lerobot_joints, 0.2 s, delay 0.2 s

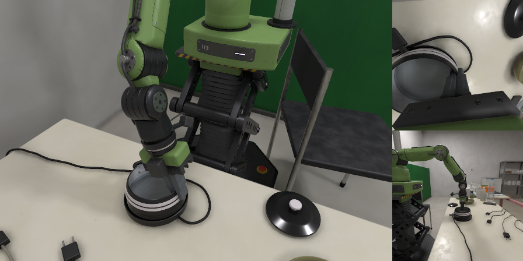R joints 8 79 15 77 -4 26 -3, 487 80 642, 0 30 -95, 0 95 30, 5. Torso joints 162. Camera 838 277 1116, -73 -33 -60, -42 91 2
{"j1.pos": 7.7, "j2.pos": 79.0, "j3.pos": 14.6, "j4.pos": 76.5, "j5.pos": -3.7, "j6.pos": 26.0, "j7.pos": -3.3, "grip.pos": 6, "t1.pos": 162.2}

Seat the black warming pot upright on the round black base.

{"j1.pos": 7.9, "j2.pos": 79.5, "j3.pos": 14.6, "j4.pos": 76.0, "j5.pos": -4.0, "j6.pos": 26.3, "j7.pos": -3.5, "grip.pos": 39, "t1.pos": 162.2}
